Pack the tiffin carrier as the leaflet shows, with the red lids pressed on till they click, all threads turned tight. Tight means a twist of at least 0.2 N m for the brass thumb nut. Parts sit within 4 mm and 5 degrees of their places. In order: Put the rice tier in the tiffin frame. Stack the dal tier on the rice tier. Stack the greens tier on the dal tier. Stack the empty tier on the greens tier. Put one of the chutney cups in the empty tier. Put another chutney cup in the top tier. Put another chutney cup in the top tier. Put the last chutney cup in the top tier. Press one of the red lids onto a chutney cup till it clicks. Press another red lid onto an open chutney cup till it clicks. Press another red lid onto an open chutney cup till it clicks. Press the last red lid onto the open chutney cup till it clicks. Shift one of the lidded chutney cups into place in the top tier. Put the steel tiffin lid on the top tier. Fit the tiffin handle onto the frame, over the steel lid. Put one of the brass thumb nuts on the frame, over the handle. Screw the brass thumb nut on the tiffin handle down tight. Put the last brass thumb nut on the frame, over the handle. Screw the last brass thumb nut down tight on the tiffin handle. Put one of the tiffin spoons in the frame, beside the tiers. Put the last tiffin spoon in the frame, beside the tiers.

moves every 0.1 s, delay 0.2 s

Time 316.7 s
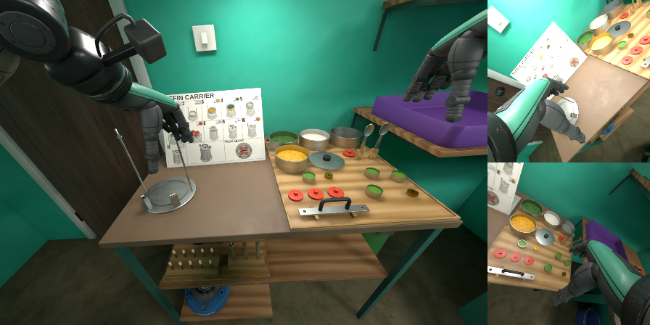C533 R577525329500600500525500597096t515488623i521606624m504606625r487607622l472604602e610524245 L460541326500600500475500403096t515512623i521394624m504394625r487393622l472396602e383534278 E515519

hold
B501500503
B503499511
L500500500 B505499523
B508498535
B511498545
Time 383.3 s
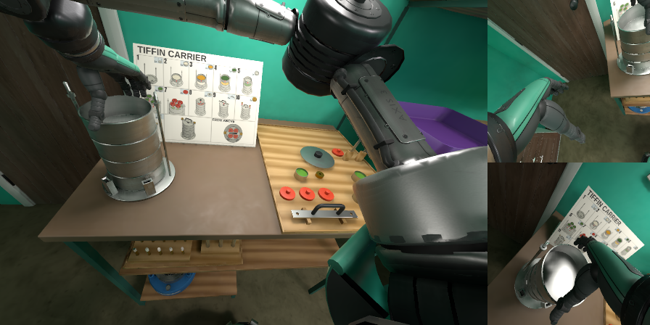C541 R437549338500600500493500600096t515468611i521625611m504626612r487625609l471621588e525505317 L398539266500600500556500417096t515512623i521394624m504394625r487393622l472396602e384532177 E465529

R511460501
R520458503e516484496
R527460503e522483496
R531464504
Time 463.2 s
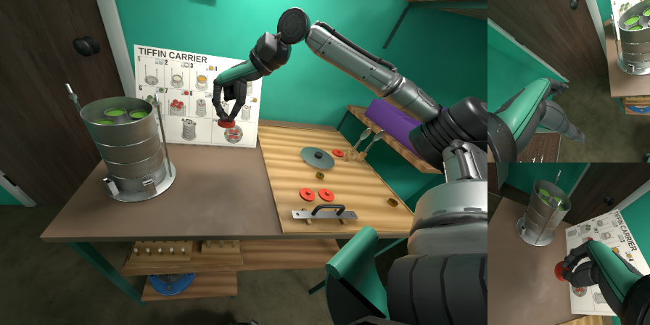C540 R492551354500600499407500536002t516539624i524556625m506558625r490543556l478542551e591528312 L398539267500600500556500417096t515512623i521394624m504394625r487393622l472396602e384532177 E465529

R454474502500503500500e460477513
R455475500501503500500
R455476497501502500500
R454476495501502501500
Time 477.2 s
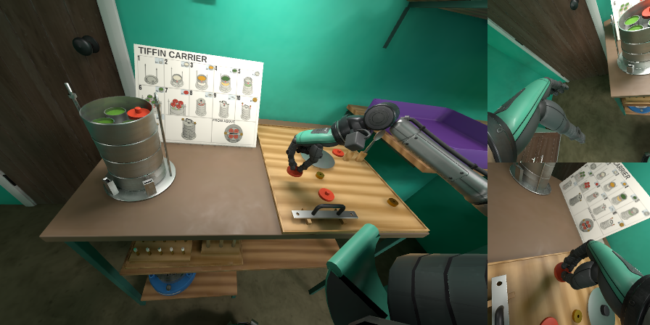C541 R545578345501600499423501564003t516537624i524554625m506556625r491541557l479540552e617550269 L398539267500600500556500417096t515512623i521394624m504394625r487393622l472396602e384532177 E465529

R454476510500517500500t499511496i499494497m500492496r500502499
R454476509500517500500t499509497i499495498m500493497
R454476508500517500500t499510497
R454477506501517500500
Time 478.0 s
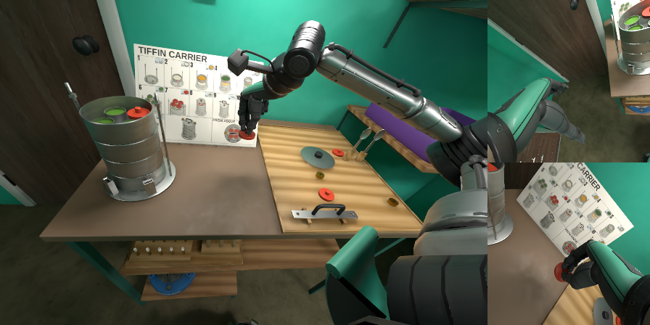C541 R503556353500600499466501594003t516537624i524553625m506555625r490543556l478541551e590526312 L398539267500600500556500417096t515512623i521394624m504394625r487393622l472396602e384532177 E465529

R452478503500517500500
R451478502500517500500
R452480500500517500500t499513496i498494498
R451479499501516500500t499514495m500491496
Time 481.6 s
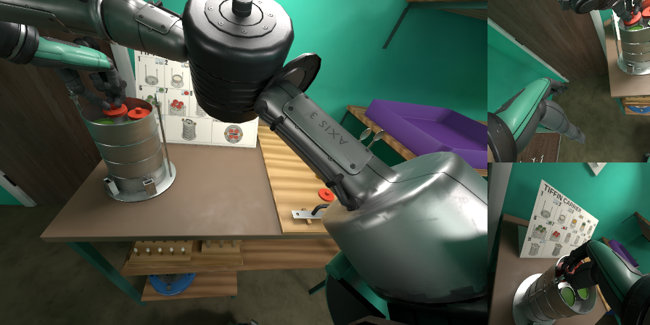C540 R431548343513597521550475583002t515537624i524553625m506555625r490543556l478541551e497512302 L398539267500600500556500417096t515512623i521394624m504394625r487393622l472396602e384532177 E465529

R502501504491500505500
R502503504490500504500
R501503502492500503500
R500502500495500503500
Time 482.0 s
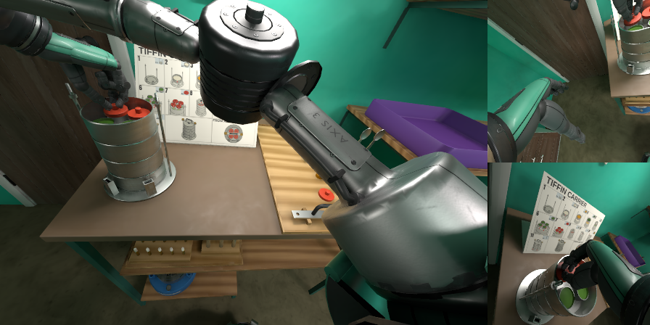C541 R432549344507599508551490585002t515537624i524553625m506555625r490543556l478541551e499514305 L398539267500600500556500417096t515512623i521394624m504394625r487393622l472396602e384532177 E465529

hold
hold
R499501499
hold
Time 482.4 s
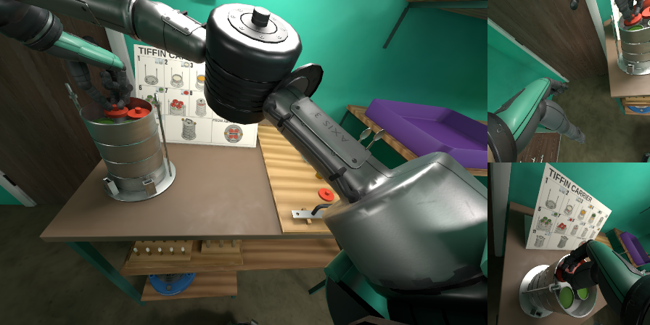C541 R432549344505600503551495586002t515537624i524553625m506555625r490543556l478541551e500514306 L398539267500600500556500417096t515512623i521394624m504394625r487393622l472396602e384532177 E465529

R499502499
R499507499
R499512499499500500500
R499515499
R499517500t501515494i498494497m500491496
R499517500
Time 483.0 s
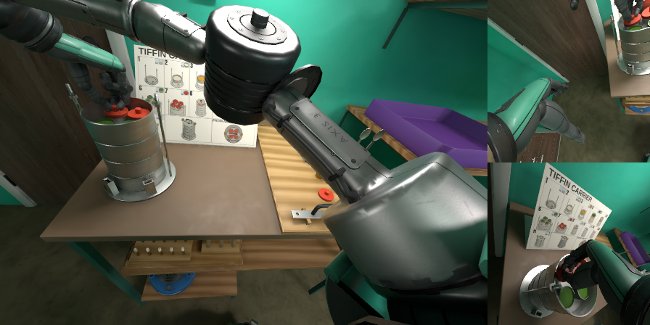C540 R432550345504600504552495586002t515537624i524553625m506556625r490543556l478541551e500515307 L398539267500600500556500417096t515512623i521394624m504394625r487393622l472396602e384532177 E465529

R499515500
R499508500
R499501501
R499500500
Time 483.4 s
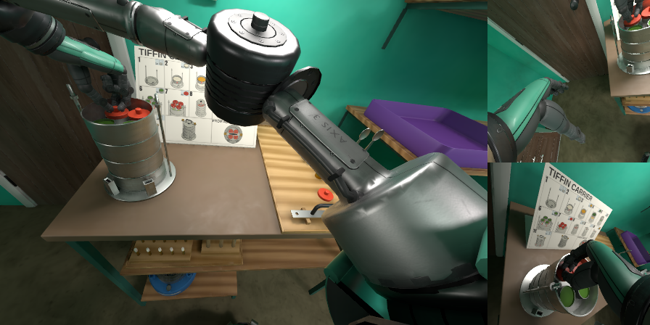C540 R432550345504600503552495586002t516538623i523554625m506556625r490543556l478541551e500515307 L398539267500600500556500417096t515512623i521394624m504394625r487393622l472396602e383532177 E465529

hold
hold
hold
hold
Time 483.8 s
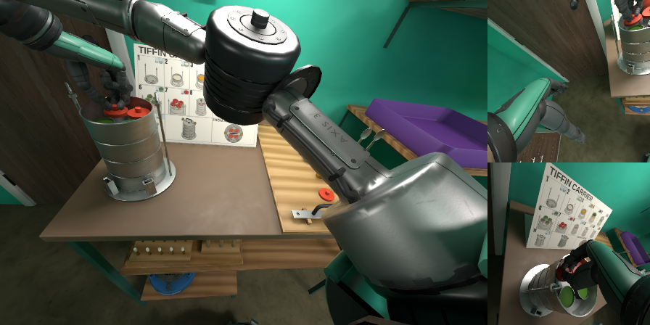C541 R432549344505600502552496586002t516538623i523554625m506556625r490543556l478541551e500515306 L398539267500600500556500417096t515512623i521394624m504394625r487393622l472396602e384532177 E465529

R500500500t501509498i499496499m500494498
R500499500t500502500i500499500m500499500
Rt500499500i500501500m500501500
Ri500502500m500502500
Rt500498499m500502499
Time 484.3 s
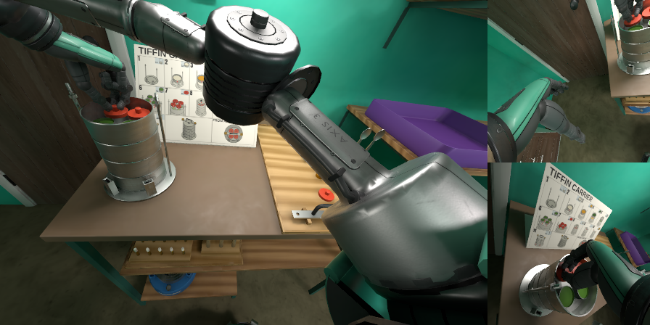C541 R432549344505600502551495586005t516536624i524555625m506557626r490543556l478541551e500515306 L398539267500600500556500417096t515512623i521394624m504394625r487393622l472396602e384532177 E465529

Rt500498500i500503500m500503500
Rt500496500i500504500m500504500
R501498500t500498500m500504500
R501488500i500504500m500503500r500498502l500499501
R502478501t500499501i500503500r500499504l500499503e499488494
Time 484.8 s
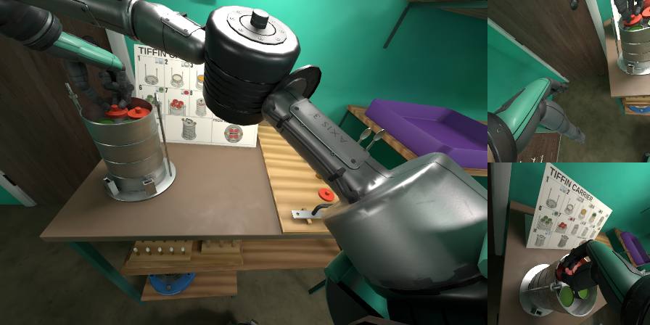C541 R432549344505600502551495586011t516533623i524558625m506561625r490543556l478541551e500515306 L398539267500600500556500417096t515512623i521394624m504394625r487393622l472396602e384532177 E465529

R509476510500497500500t500498501i500503500r500498507l501497504e508485500
R519479519500494500500r500499506l501499506
R534490521500491500500r500500504l500500504e543489526
R546501517500490501500t500499500r500500502l500500503e559491533
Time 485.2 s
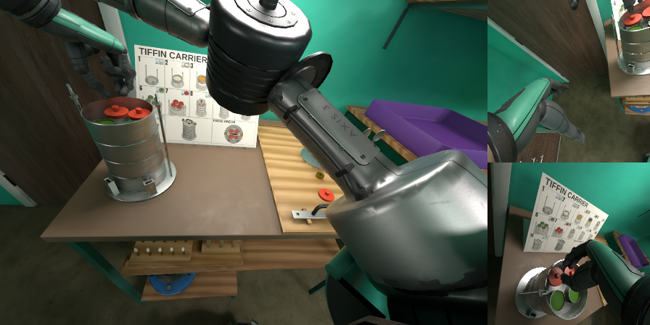C540 R435541347505600503549495587016t515532624i524562625m506563625r490541561l479539554e501511306 L398539267500600500556500417096t515512623i521394624m504394625r487393622l472396602e384532177 E465529

R552507512499489501500r500500502l500500502e568498531
R553508507499489500500e567501523
R552512504499489499500r500500502l500500502
R551511503499489500500r500499501
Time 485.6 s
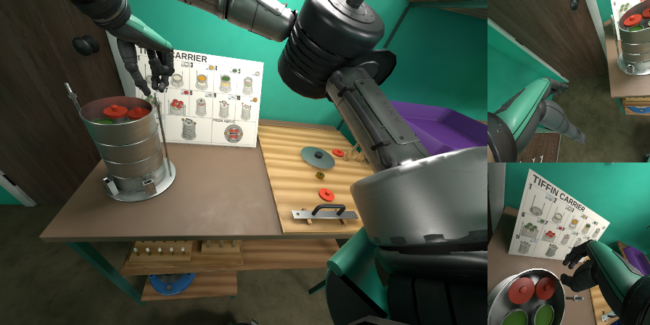C541 R457542354503600503533496594017t515531624i524563625m506563625r490541565l478539559e531507320 L398539266500600500556500417096t515512623i521394624m504394625r487393622l472396602e384532177 E465529

R552512501499489500500
R552512501499489500500
R551513500499489500500e561515494
R551514499499489500500e560516488
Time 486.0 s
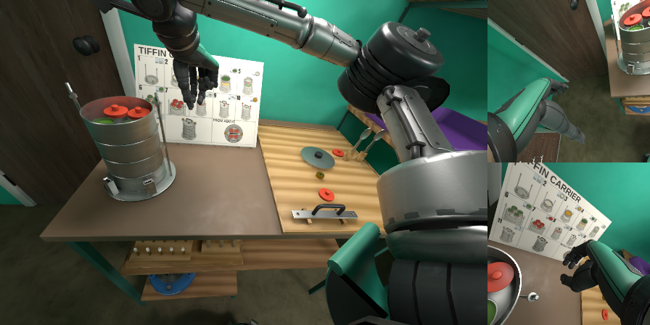C541 R476546355503600503519496598017t515531624i524563625m506563625r490540566l478539560e552511323 L398539267500600500556500417096t515512623i521394624m504394625r487393622l472396602e384532177 E465529

R551513497499490500500
R551514497499490500500
R551514497499489500500
R551515496499489500500
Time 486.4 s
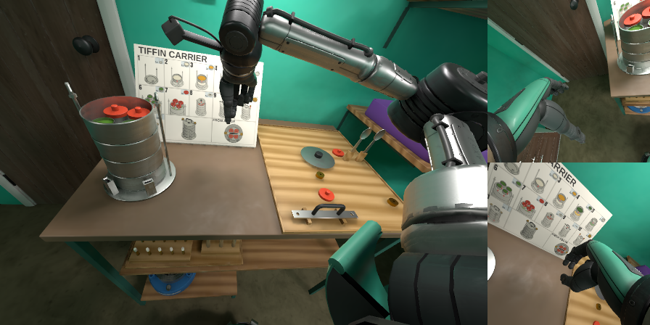C541 R498552354502600503503497600017t515531624i524563625m506563625r490540566l478539560e578519318 L398539267500600500556500417096t515512623i521394624m504394625r487393622l472396602e384532177 E465529

R550515495499489500500
R550516495499489500500
R550516494499490500500
R550516493499490500500
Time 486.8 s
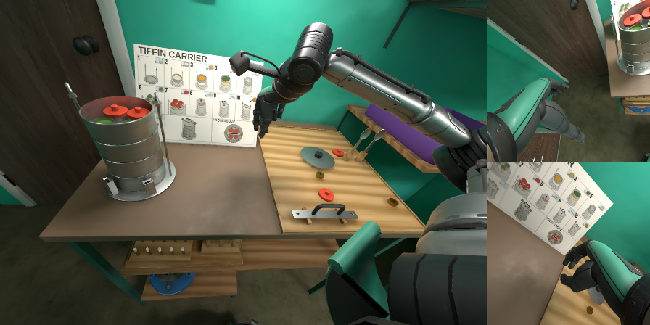C541 R520559353501600502486498599017t515531624i524563625m506563625r490540566l478539560e600532304 L398539267500600500556500417096t515512623i521394624m504394625r487393622l472396602e384532177 E465529

R549516492499489500500e524532447
R549517492499489500500
R548517490500489501500
R549519489500489500500
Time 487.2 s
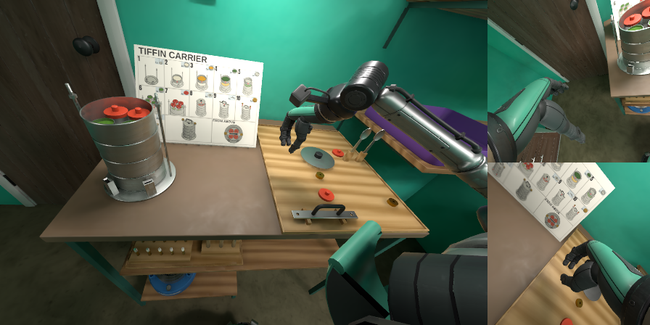C540 R541567350501600501470499595017t515531624i524563625m506563625r490540566l478539560e614545283 L398539267500600500556500417096t515512623i521394624m504394625r487393622l472396602e384532177 E465529

R548518487499489500500e502522451
R546519485499489500500e497521456
R542520482500489500500e494518458
R536520479500490500500e493513460
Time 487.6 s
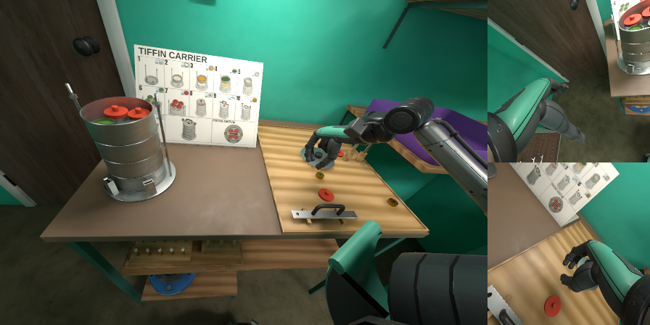C541 R562575344500600500455500589017t515531624i524563625m506563625r490540566l478539560e617555260 L398539267500600500556500417096t515512623i521394624m504394625r487393622l472396602e384532177 E465529

R524519479499493499500e492512470
R512516483499495499500e493509479
R504511490e496504487
R501505497500499500500e499500495
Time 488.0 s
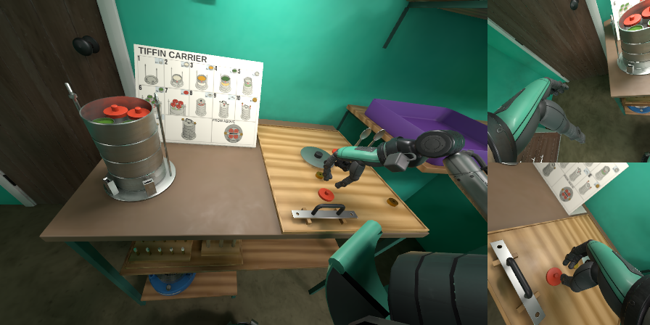C541 R575583336500600500444500583017t515531624i524563625m506563625r490540566l478539560e614563243 L398539267500600500556500417096t515512623i521394624m504394625r487393622l472396602e384532177 E465529

R500502500
hold
hold
hold
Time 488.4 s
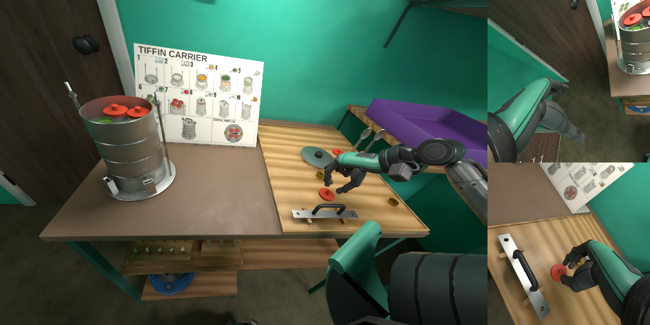C541 R576585334500600500443500582017t515531624i524563625m506563625r490540566l478539560e613563239 L398539266500600500556500417096t515512623i521394624m504394625r487393622l472396602e384532177 E465529

R500506500i500501500
R500512501t500504499i500499500m500497499l501500499e501495496
R500514501t500501500m500499500l501500500e503489494
R500511500t500505499i500498500m500497499l501500499e503488495
R500507499t501510497i499495498m500495498r500500497l500500497e501493498
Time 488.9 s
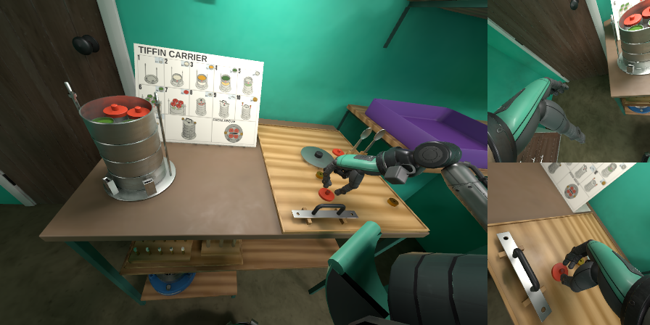C541 R576588334500600500443500582017t515531624i524563625m506563625r490540566l478539560e614562238 L398539266500600500556500417096t515512623i521394624m504394625r487393622l472396602e384532177 E465529

R500503500t500499500i500501500m500501500r500501500l499500500e500499499
Ri500501501r500500501l500500501e500500500
R499500500t499492502
Rt499496502r500500501
